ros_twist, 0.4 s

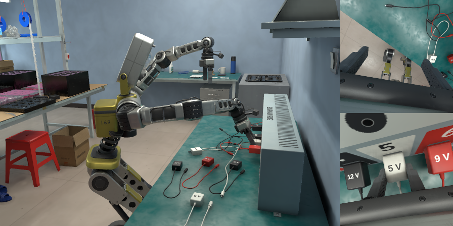R 651 -206 69, 46 -20 -87, -41 -91 0, 39. L 498 123 331, 0 0 -100, 0 -100 0, 110. Base. Camera 100 -1507 605, 10 96 -27, 99 -11 -3

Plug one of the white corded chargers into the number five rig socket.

right_twist: {linear: {x: -0.001, y: 0.000, z: -0.001}, angular: {x: 0.00, y: 0.00, z: 0.01}}
right_gripper: {position: 0.054}
left_twist: {linear: {x: 0.000, y: 0.000, z: 0.000}, angular: {x: 0.00, y: 0.00, z: 0.00}}
left_gripper: {position: 0.110}
cmd_vel: {linear: {x: -0.001, y: 0.000}, angular: {z: -0.001}}
